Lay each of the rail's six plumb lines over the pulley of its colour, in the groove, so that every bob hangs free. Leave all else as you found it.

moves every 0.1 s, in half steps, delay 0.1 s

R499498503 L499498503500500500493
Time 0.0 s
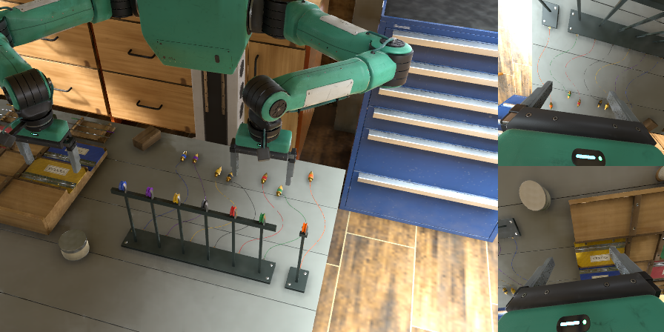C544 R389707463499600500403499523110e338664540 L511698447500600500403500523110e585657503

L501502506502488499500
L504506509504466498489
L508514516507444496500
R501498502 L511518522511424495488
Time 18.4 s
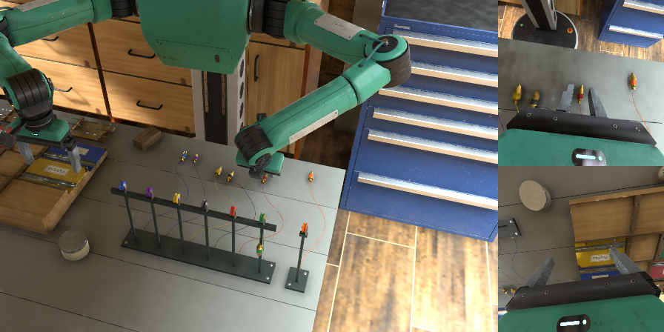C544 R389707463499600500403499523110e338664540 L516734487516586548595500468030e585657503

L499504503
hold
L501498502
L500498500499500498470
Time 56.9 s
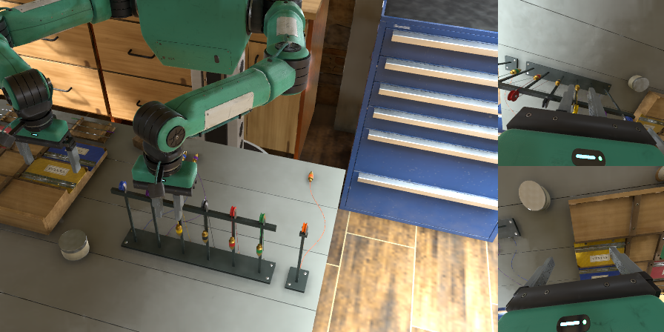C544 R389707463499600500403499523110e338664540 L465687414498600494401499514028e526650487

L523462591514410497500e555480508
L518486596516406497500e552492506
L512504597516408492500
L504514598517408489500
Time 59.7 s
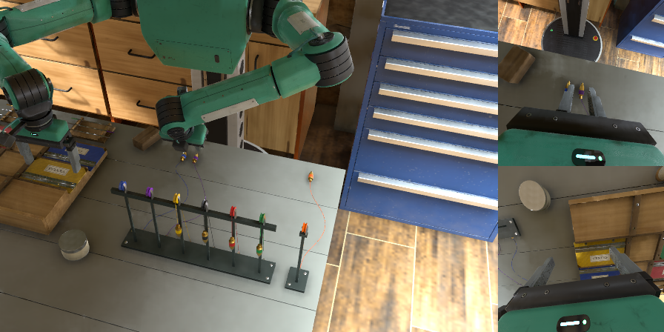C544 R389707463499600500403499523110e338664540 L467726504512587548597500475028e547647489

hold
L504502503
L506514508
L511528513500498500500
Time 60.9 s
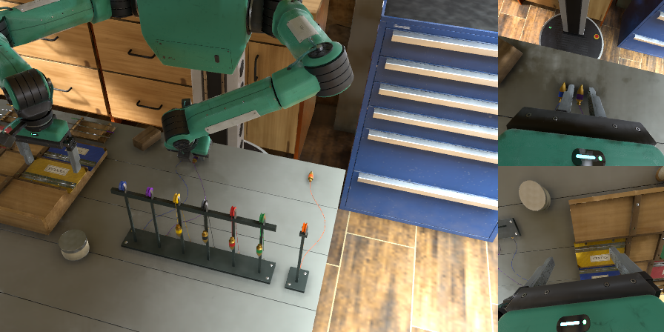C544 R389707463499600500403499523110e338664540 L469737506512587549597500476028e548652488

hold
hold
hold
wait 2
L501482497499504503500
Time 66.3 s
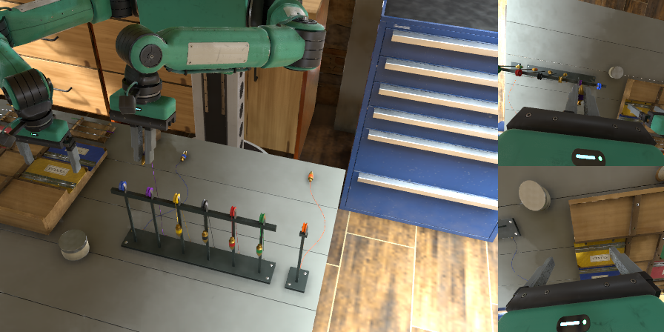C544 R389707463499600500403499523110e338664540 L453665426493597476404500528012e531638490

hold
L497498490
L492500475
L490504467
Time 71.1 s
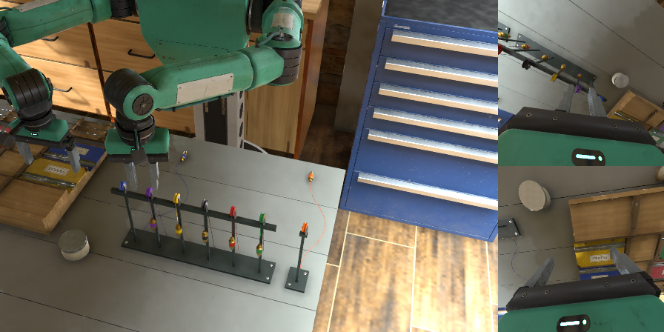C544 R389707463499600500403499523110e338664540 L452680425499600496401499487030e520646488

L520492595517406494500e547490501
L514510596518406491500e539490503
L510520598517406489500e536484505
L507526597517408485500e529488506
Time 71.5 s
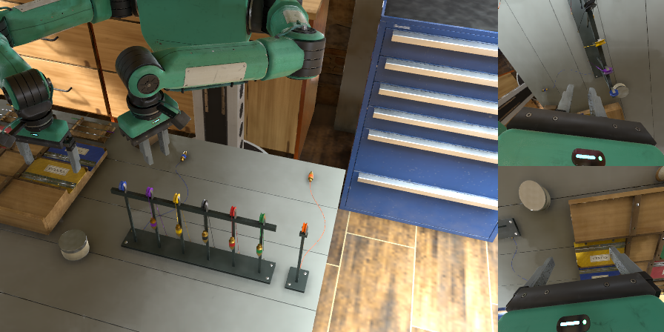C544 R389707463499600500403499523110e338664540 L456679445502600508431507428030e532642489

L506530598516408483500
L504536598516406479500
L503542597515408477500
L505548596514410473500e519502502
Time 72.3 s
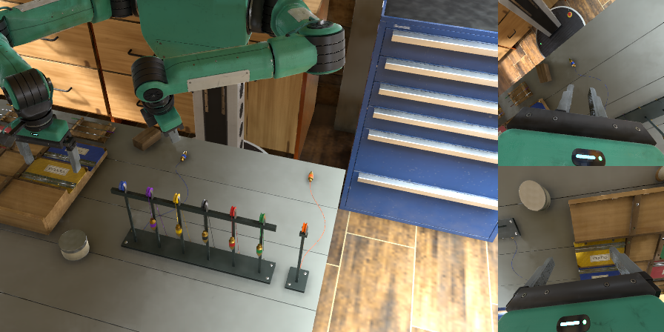C544 R389707463499600500403499523110e338664540 L458698484508594534556524421030e543640490

L507580577509432469500e500532491
L506582571507438470500
L504578563506446472500
L503568552505456478500
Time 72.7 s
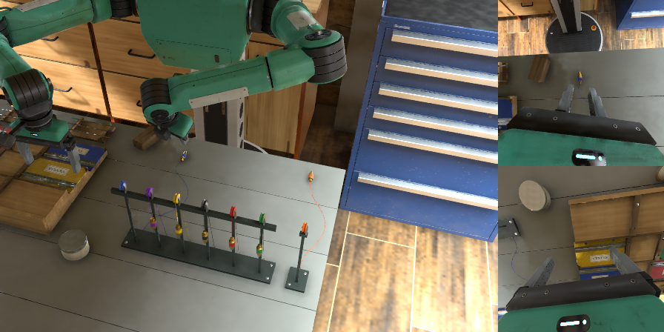C544 R389707463499600500403499523110e338664540 L459715499510589544590510458030e544645489

L503554538505468482500
L503534523504480489500
L502518513502490495500
L503506505499496498500
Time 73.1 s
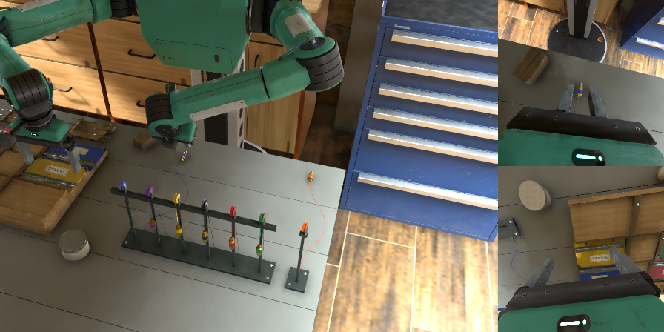C544 R389707463499600500403499523110e338664540 L460726506510587549598501478030e542649488

hold
L501498502
hold
hold
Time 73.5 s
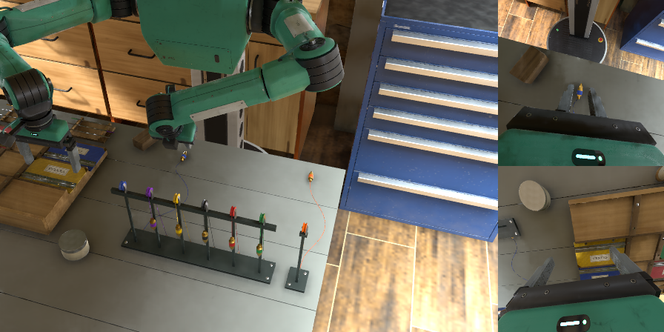C544 R389707463499600500403499523110e338664540 L460726506510587549598500479030e542649488

hold
hold
L500498500
hold
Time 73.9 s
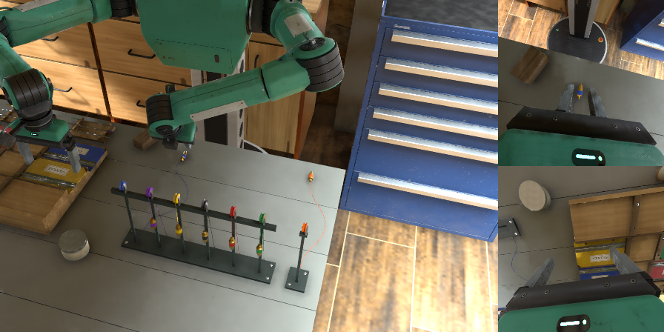C544 R389707463499600500403499523110e338664540 L460726506510587549598500479030e542649488

hold
L501500502
hold
L502502504
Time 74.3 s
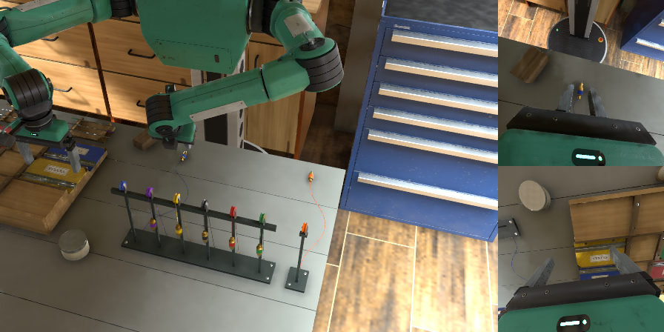C544 R389707463499600500403499523110e338664540 L460726506510587549598500479030e542649488

L504514507500504500500
L504530513500506500500
L504542513500506500500
L504544507
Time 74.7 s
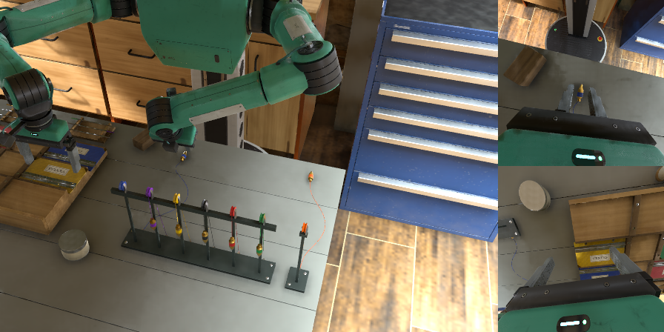C544 R389707463499600500403499523110e338664540 L460731508512587549597500477030e541651487

L504532503
L501518502500500500500
hold
L501500502
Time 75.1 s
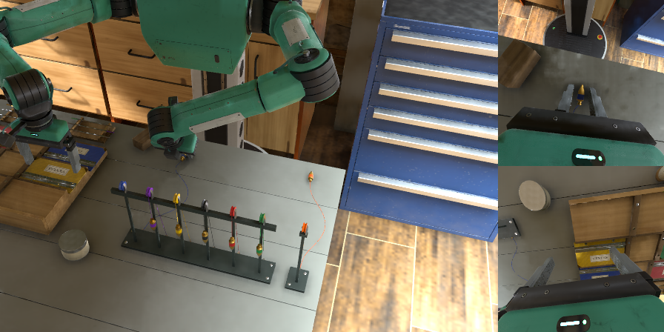C544 R389707463499600500403499523110e338664540 L460737508512587549597500476030e540655487

L501498502500500500470
hold
hold
hold
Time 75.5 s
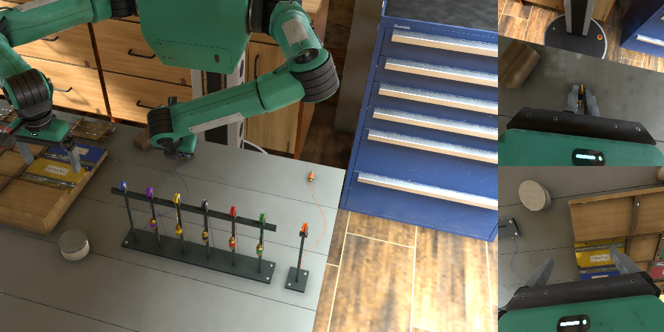C544 R389707463499600500403499523110e338664540 L460737508512586549597500476012e540655487

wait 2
L503480496500506504500
L503458492502514508500
L504432485501528515500
L505412478500542522500e515468508
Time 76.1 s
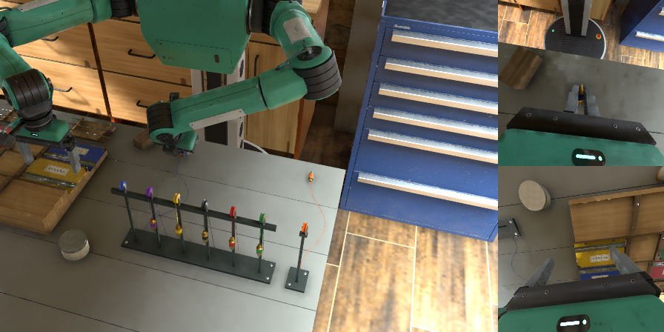C544 R389707463499600500403499523110e338664540 L460731507512587548595504469012e541654487

L507402474496558533500e526464512
L508400471491572540500
L509408469486582540500
L508416467483586537500
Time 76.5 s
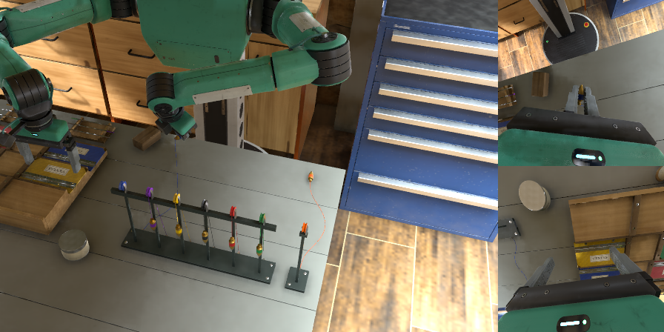C544 R389707463499600500403499523110e338665540 L462711501510592539568522430012e547647489

L505426464484588535500
L499432461484588530500e509488505
L495434453482590527500e502486504
L491436449480590523500e496490502
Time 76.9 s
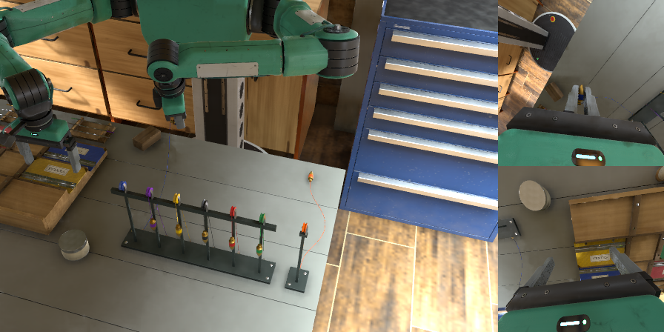C544 R389706463499600500403499523110e338664540 L462696492506598521506521402012e551643491

L485440443480592519500e488494499
L480442436480594514500e479494497
L475444430478594511500e471492496
L470446426479594508500e467492496
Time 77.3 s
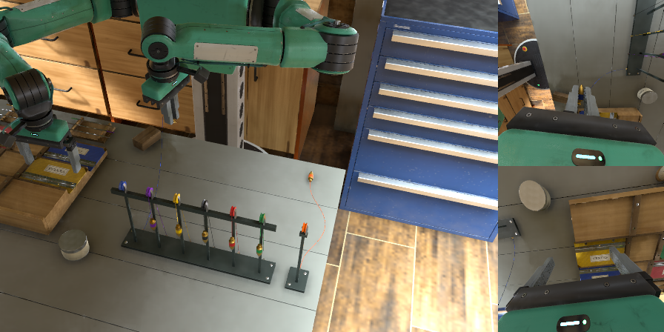C544 R389707463499600500403499523110e338664540 L458683479502600504441504419012e549641491

L465446419478594504500
L461450412476592501500
L457454399476588496500
L455460391478582495500
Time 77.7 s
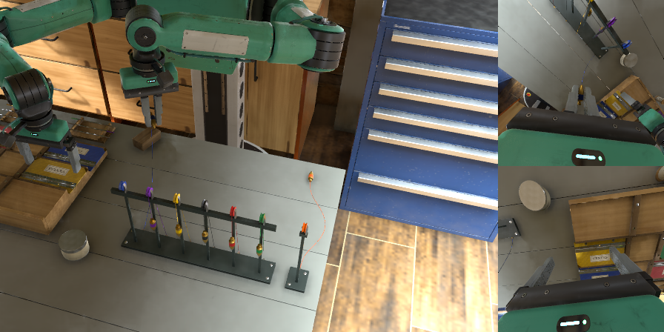C544 R389707463499600500403499523110e338664540 L451672461497599489404494474012e542639491

L455466391479568494500
L462476400482552495500
L468484416487536495500
L476490434489524496500
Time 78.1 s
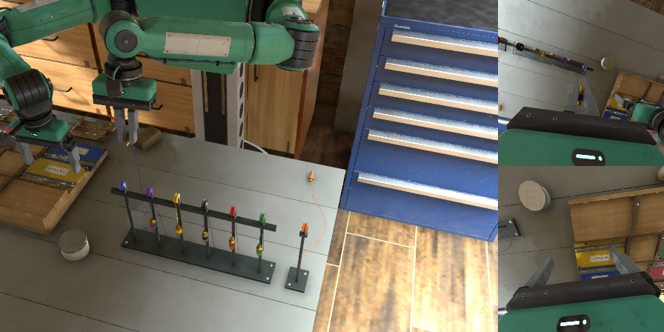C544 R389707463499600500403499523110e338664540 L442666439493597479402498520012e528638490

L486494458493512499500
L494498478496506500500
L498500492
hold
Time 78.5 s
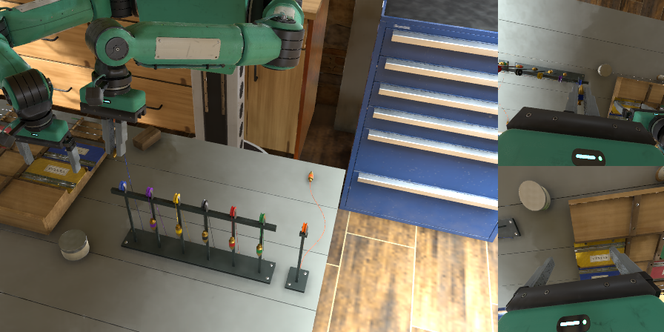C544 R389707463499600500403499523110e338664540 L438665431493597475404500529012e520638490

L503498501
hold
hold
hold
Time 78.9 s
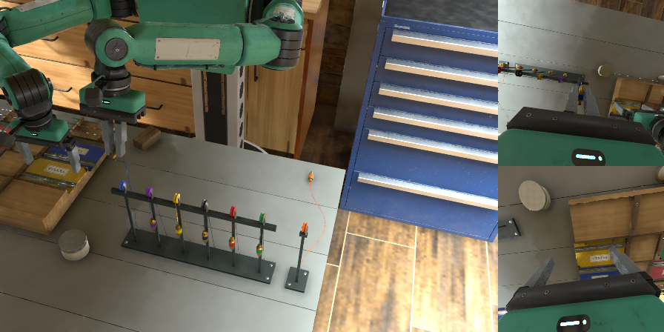C544 R389707463499600500403499523110e338664540 L438665430493597475404500529012e520638490

hold
hold
L504498503
hold
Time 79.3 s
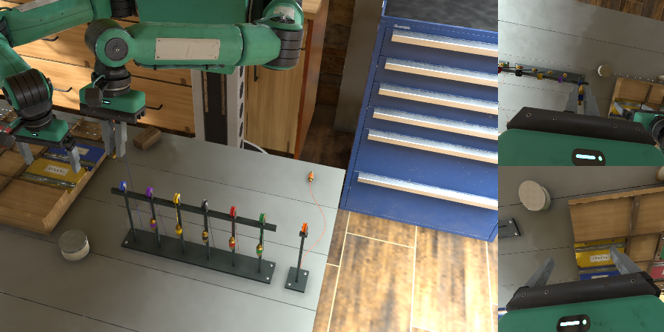C544 R389707463499600500403499523110e338664540 L438665430493597475404500528012e520638490

hold
hold
hold
hold
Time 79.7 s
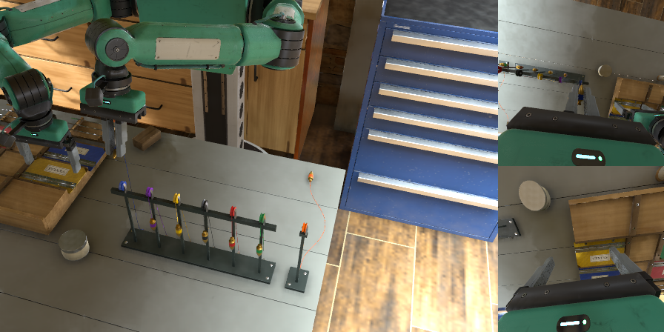C544 R389707463499600500403499523110e338664540 L439665430493597475404500528012e520638490

hold
hold
hold
hold
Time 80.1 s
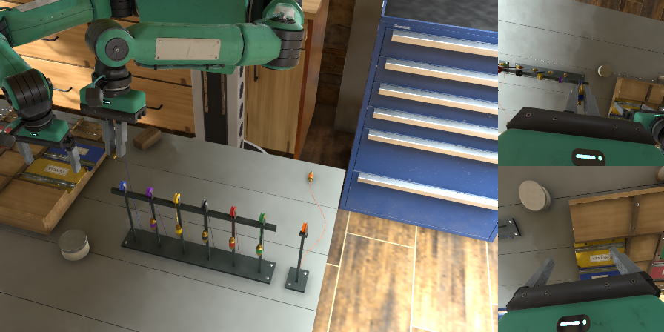C544 R389707463499600500403499523110e338664540 L439665430493597475404500528012e520638490

hold
hold
hold
hold
L497498490
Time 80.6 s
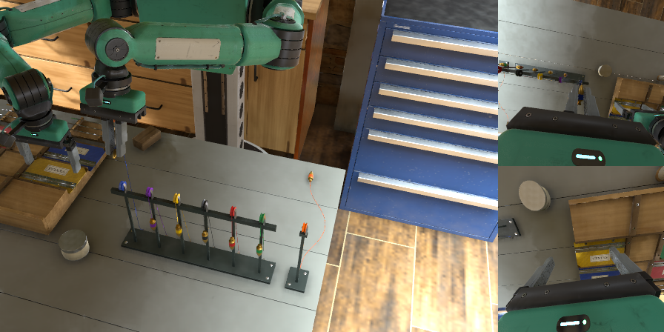C544 R389707463499600500403499523110e338664540 L439665430493597475404500528012e520638490

L493500477
L490506467
L489512463
L488526457496500502500
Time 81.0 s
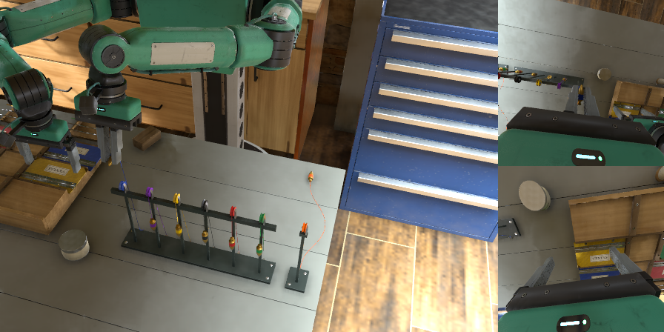C544 R389707463499600500403499523110e338664540 L437666425493597476404500528012e515638491

L487542455
L490568462500500500500
L494590474504500498500
L498602487510500497500
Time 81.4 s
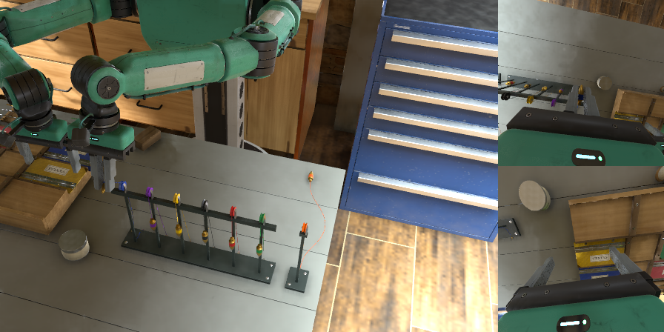C544 R389707463499600500403499523110e338664540 L434678416493597476404500528012e507644491

L504606503514500497500
L506596517520500495500
L511586526523500493500
L511566530523500493500
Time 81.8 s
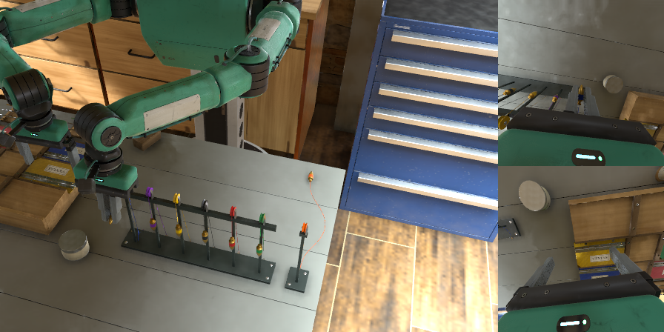C544 R389707463499600500403499523110e338664540 L434699416496599487404500528012e503655489

L509550527520500495500
L507530519512500497500
L506516513505500497500
L504504509502500499500
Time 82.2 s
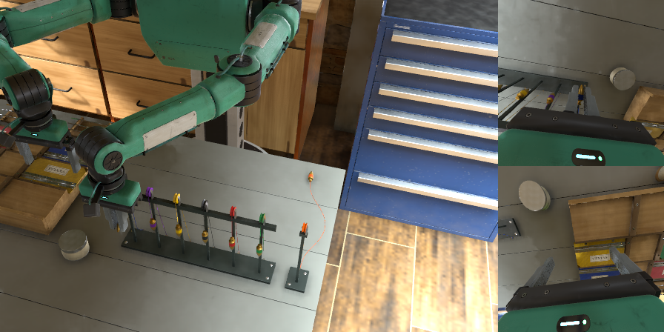C544 R389707463499600500403499523110e338664540 L435709420500600499404500529012e499661490

hold
hold
hold
hold
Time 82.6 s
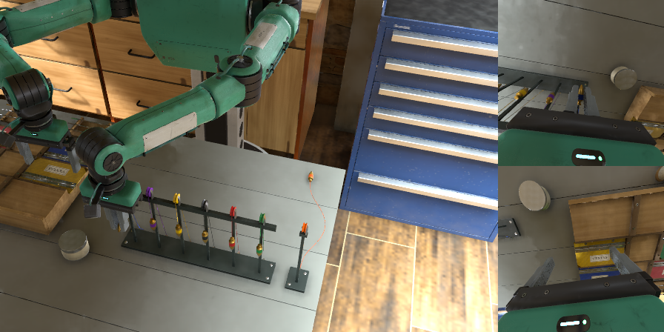C544 R389707463499600500403499523110e338664540 L435710421500600500404500528012e499662490

hold
L504498503
hold
hold
hold
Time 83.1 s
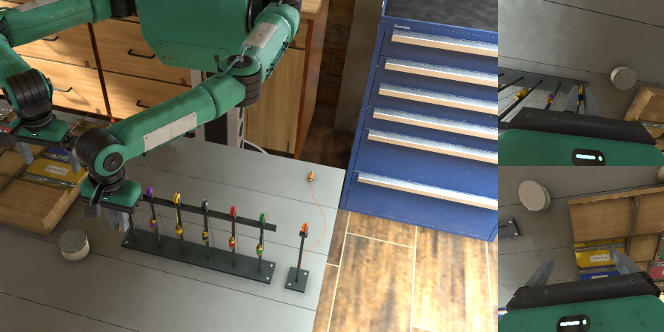C544 R389707463499600500403499523110e338664540 L435710421500600500404500528012e499662490

hold
L502498504500500500517
hold
hold
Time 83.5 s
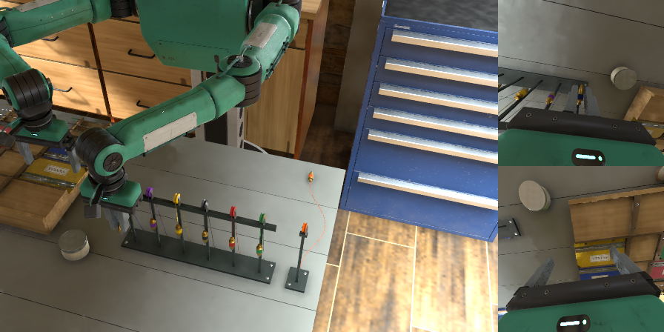C544 R389707463499600500403499523110e338664540 L435710421500600500404500528024e499662490

hold
L504494503
L504478498498500501500
L502458495495500503500
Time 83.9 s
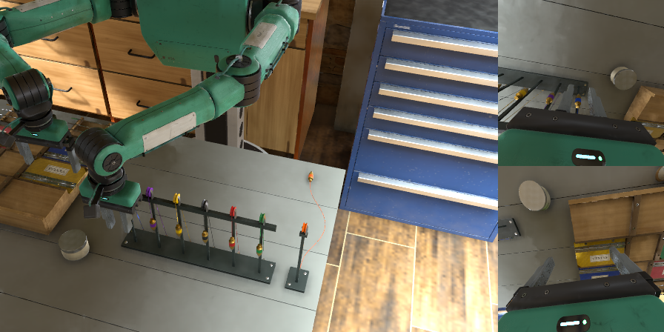C544 R389707463499600500403499523110e338664540 L435710420500600500404500528029e499662490

L502430495493500504500
L504408498492500502500
L507394514494500501500
L513396536498500501500
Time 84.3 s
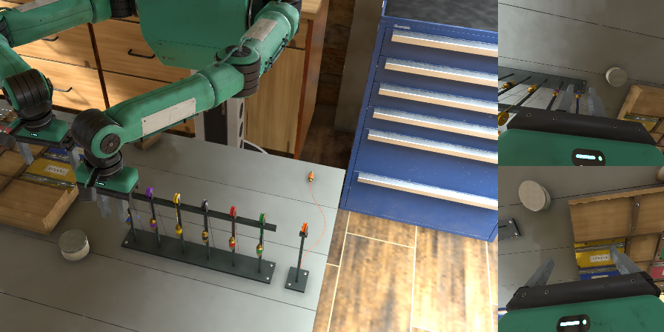C544 R389707463499600500403499523110e338664540 L435696419498600495404500529029e498654491

L525412568506500499500
L532436593512500497528
L534462606508500498500
L532480602502500499539
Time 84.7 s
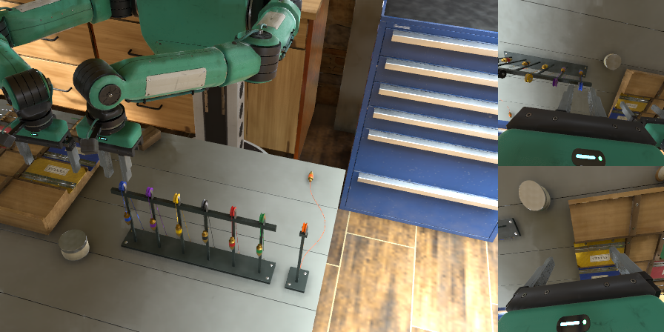C544 R389707463499600500403499523110e338664540 L439678431499600498404500529034e511645490

L527490587496500502500
L521496565496500502503
L512498539
L505500520501500502500
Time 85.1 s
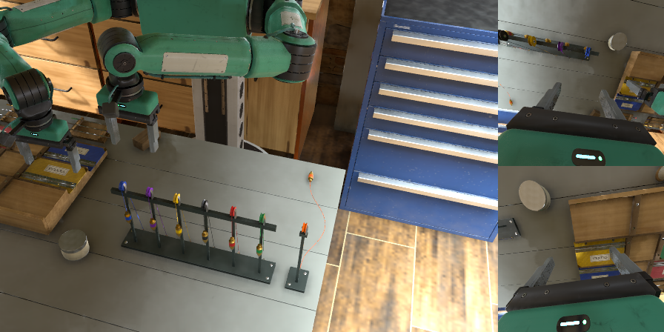C544 R389706463499600500403499523110e338664540 L444675449499600495404500529077e528644488

Le503498501
L503500505500500500500
hold
hold
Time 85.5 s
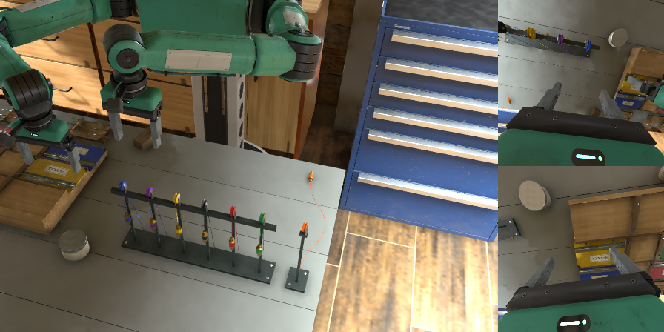C544 R389707463499600500403499523110e338664540 L445675451498600495404500529077e530643488

hold
hold
hold
hold
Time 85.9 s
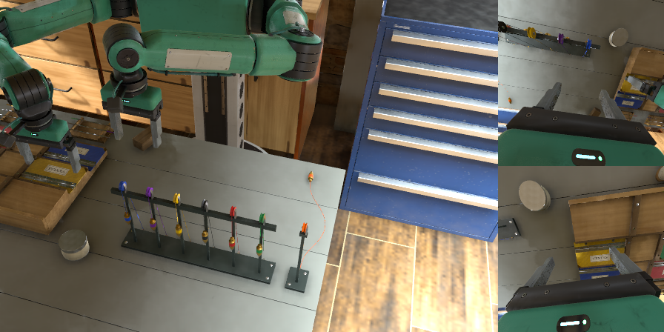C544 R389707463499600500403499523110e338664540 L445675451499600496404500529077e530643488

hold
hold
hold
hold
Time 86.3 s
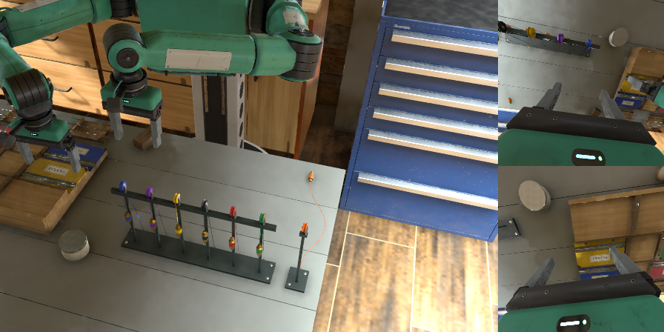C544 R389707463499600500403499523110e338664540 L445675452499600496404500529077e530643488

hold
hold
hold
hold
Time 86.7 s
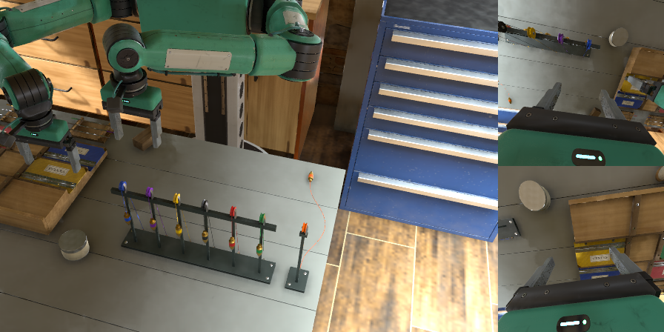C544 R389707463499600500403499523110e338664540 L445675452499600496404500529077e530643488

hold
hold
hold
hold
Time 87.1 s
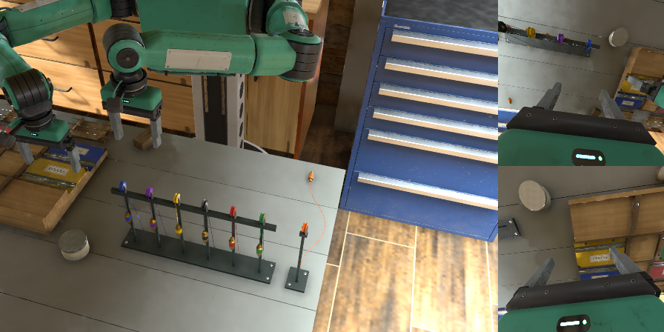C544 R389707463499600500403499523110e338664540 L445675452499600496404500529077e530643488

done
